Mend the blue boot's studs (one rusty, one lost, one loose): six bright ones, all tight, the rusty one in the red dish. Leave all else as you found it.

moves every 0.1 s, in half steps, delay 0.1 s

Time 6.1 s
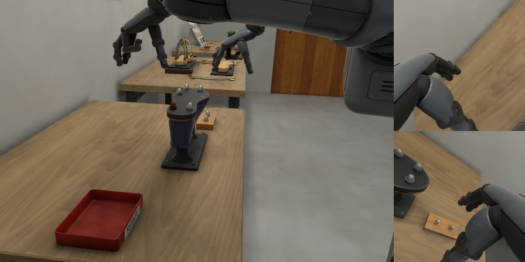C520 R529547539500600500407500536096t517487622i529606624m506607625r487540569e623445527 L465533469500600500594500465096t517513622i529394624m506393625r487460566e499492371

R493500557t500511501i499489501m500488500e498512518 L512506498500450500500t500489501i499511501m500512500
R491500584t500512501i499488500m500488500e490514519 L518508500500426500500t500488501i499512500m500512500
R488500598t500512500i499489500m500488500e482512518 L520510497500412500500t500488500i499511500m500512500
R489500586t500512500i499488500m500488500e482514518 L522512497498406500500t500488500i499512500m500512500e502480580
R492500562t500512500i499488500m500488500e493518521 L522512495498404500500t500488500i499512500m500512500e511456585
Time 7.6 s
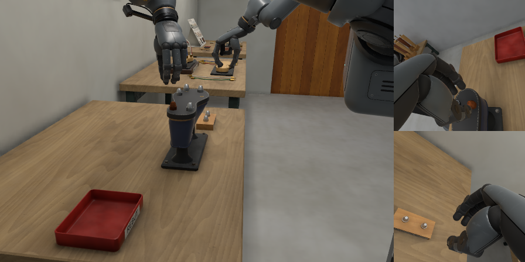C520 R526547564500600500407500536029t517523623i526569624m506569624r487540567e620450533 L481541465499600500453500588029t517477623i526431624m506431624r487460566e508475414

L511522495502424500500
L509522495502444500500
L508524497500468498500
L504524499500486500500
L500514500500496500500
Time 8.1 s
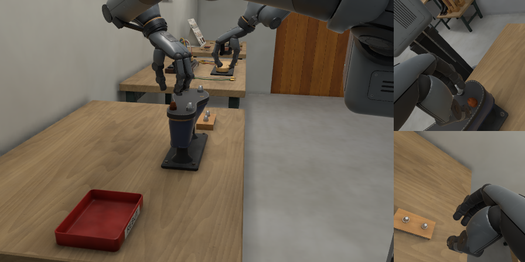C520 R525547564500600500407500536029t517524624i526569625m506569625r487540567e620450533 L483547464500600500414500552029t517476624i526431625m506431625r487460566e503482407

hold
hold
hold
L505518495
L509538493
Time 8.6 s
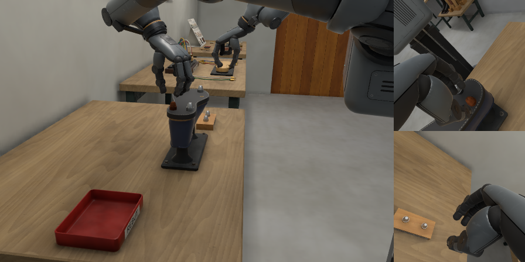C520 R525547564500600500407500536029t517524624i526569625m506569625r487540567e620450533 L483549464500600500414500551029t517476624i526431625m506431625r487460566e503483407

L505538493
L502530498t500498500i500502500m500502500
L502526500t500495499i500503499m500502499
L500522502t500498500i500501500m500501500
L500522502
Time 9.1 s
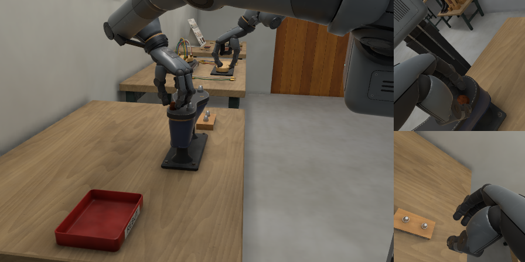C520 R525547564500600500407500536029t517524624i526569625m506569625r487540567e620450533 L484556463501600500414501551024t517474623i525433624m506433623r487460566e502487406

Lm500498502
hold
Lm500497502
L500516502501506504500m500497502
L497504504502538504500
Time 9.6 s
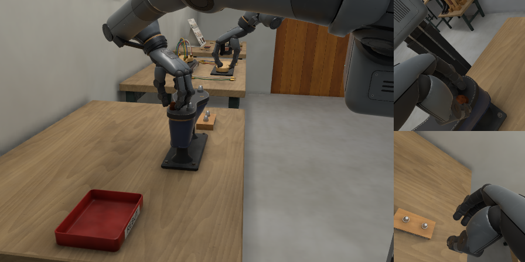C520 R525547564500600500407500536029t517524624i526569625m506569625r487540567e620450533 L484557463502600500414502552025t517474624i525432625m506435623r487460566e502488407

L495488505502574504500m500495503e518468532
L497484504501592504500m500499500
L502490502501594504500
L502496502500594502500m500501499
L498498500500594500500
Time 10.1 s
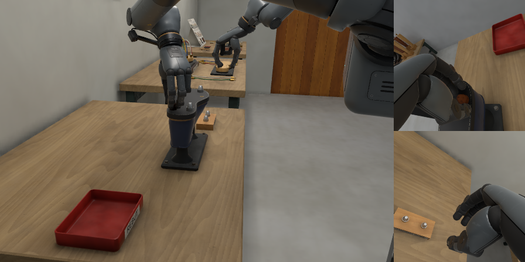C520 R526547564500600500407500536029t517524624i526569625m506569625r487540567e620450533 L483555464500600500471500596026t517474624i525432625m506431625r487460566e506481413

R498500498 L498500500500594500500
L502498500500592502500
L504498501500594502500e511448472
L504500501500586500500
L502508500500552500500
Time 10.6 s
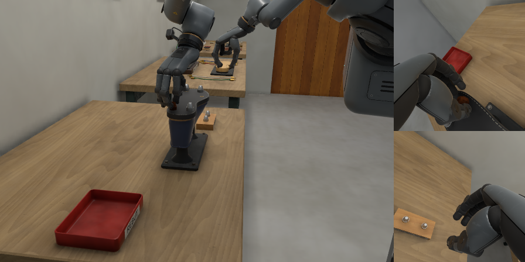C520 R525547564500600500407500536029t517524624i526569625m506569625r487540567e620450533 L483556464500600500556500583026t517474624i525432625m506432625r487460566e509468409

L500514500500518500500
L498512502
R500500502
hold
hold
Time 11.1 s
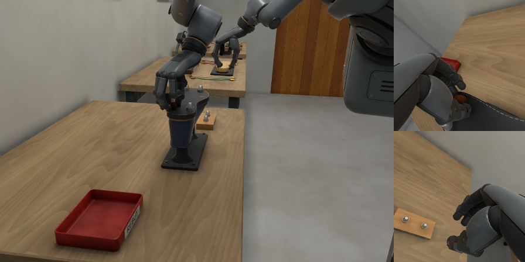C520 R525547564500600500407500536029t517524624i526569625m506569625r487540567e620450533 L483558464500600500568500573026t517474624i525432625m506432625r487460566e509466406

hold
hold
L500504500
L500506500
Lm500501500
hold
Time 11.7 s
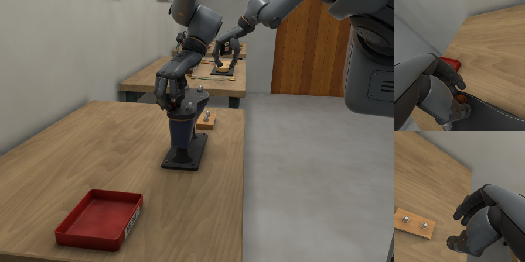C520 R526547564500600500407500536029t517524624i526569625m506569625r487540567e620450533 L483558464500600500568500573026t517474624i525432625m506432625r487460566e509466406

hold
L502500504500540500500
L503494506500580500500
L504492503500594500500t500501500
L504494499500594500500e502470433
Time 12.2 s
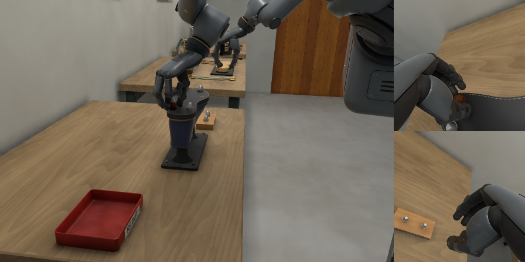C520 R525547564500600500407500536029t517524624i526569625m506569625r487540567e620450533 L484557465500600500591500542025t517474624i525432625m506433625r487460566e509463402

L504498498502594500500
L502500498502594500500
L502500498500592500500
L501500496500590500500
R500500500 L499498496502580500500e501514431
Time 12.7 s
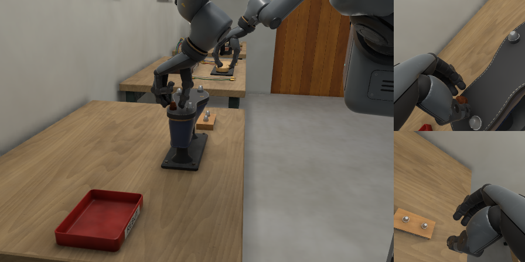C520 R525547564500600500407500536029t517524624i526569625m506569625r487540567e620450533 L485557465500600499590499456026t517474623i525432625m506433625r487460566e509460381

L499498496502570500500
L500500498500560500500
L498510498500534500500
L496514499502510498500
L498510500
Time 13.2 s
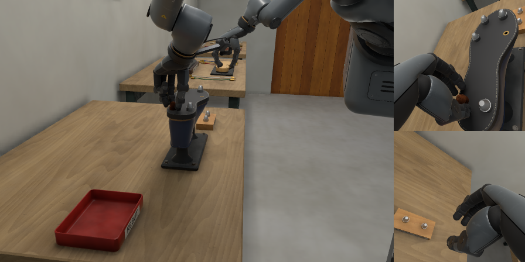C520 R525547564500600500407500536029t517524624i526569625m506569625r487540567e620450533 L485558464499600500556500417026t517475623i525432625m506433625r487460566e508465368

L500506500
Lt500499500
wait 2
L502500498m500499500
L505496495
L504500498
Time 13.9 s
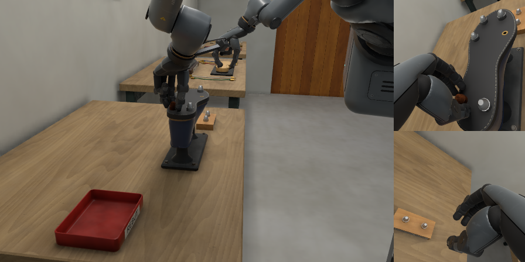C520 R525547564500600500407500536029t517524624i526569625m506569625r487540567e620450533 L485558464500600500556500417025t517474623i525432625m506432625r487460566e508466367

L502508498
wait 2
Lt500498500i500504500m500504500
Lt500496500i499505500m500505500
Li499506500m500505500
Lt500496500i500501499m500506499
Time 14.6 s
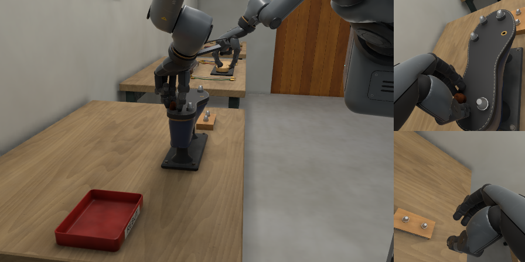C520 R526547564500600500407500536029t517524624i526569625m506569625r487540567e620450533 L485558464500600501556500417023t517473623i525433625m506435625r487460566e508466367

Lt500496500m500506500
Lm500501500
Lt500497500i500499500
Lt500499500m500502499
Lt501487496i500506499m500509497r500500499
Lt503475490i499513496m500516493r500500497
Lt504469486i499516495m500519491
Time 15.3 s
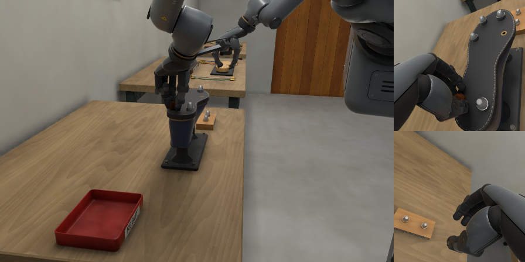C520 R526547564500600500407500536029t517524624i526569625m506569625r487540567e620450533 L485558464500600500556500417013t517466623i525436624m506438625r487460566e508466367

Lr500500497
Lt504471486m500520490r500500497
hold
Lr500500497
L496506499t503472487r500500497
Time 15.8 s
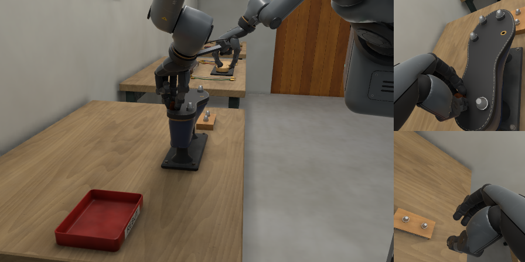C520 R526547564500600500407500536029t517524624i526569625m506569625r487540567e620450533 L486558464500600500556500417007t517464622i524443622m506438625r487459561e508466367

L492508497
L489508493498492500500r500499497
L489510493498468500500e498498512
L491510495498444498500e495496527
L491510493500432500500e497488541
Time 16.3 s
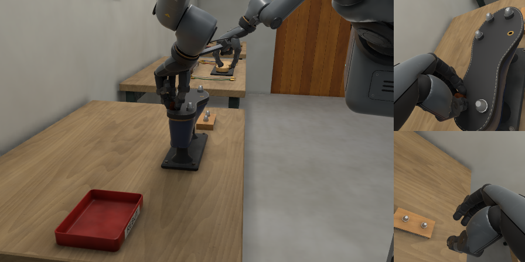C520 R526547564500600500407500536029t517524624i526569625m506569625r487540567e620450533 L486558464500600500568500426007t516464622i524443622m506438625r487459557e508465368

R494500499 L489510493500428500500i500506498m500521490r500499499
R494500497 L489510491498426500500
L491510491498426500500
L493510491498428500500
L495510491498428498500e498504567
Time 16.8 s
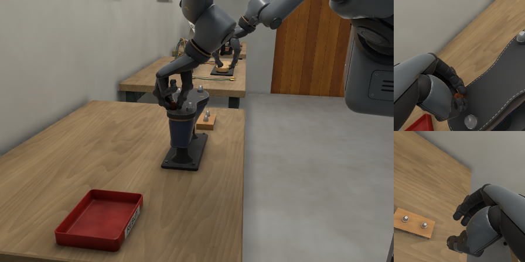C520 R526547564500600500407500536029t517524624i526569625m506569625r487540567e620450533 L485558464500600501598500482007t516464622i524443622m506438625r486458556e507463381

L495510491498428498500
L497510492498432498500
R500500498 L499510492498456500500
hold
R500498498
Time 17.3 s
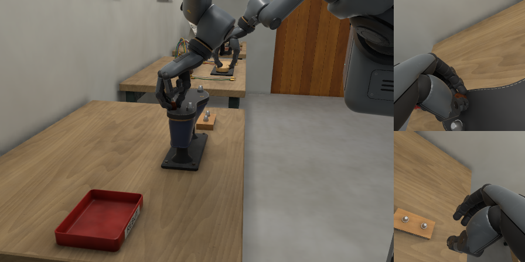C520 R525547564500600500407500536029t517524624i526569625m506569625r487540567e620450534 L485558464499600501594500533007t517464622i524443622m506438625r486458556e507465395

hold
R500498498
L499510492t502478491i500505498m500516493
L498504496t501492498i500502500m500506498
L498500500t500501500i500499500m500499500
L498498500t500501500i500498500
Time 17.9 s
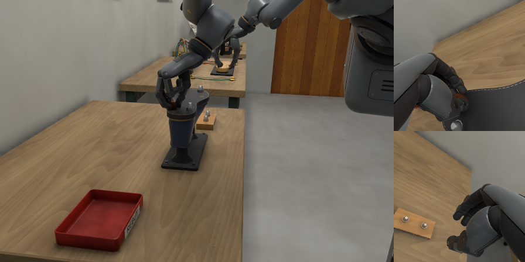C520 R526547564500600500407500536029t517524624i526569625m506569625r487540567e620450533 L484558464500600501594500533008t517465623i524443622m506438625r486458556e507465396

L498498500t500501500i500498500m500498500
Lt500501499i500497500m500498499
Lt500506500i501493501m500495500r500501502
L500502500t500508500i501492502r500501505
L500504500t500500501i500496502m500504500r500502510
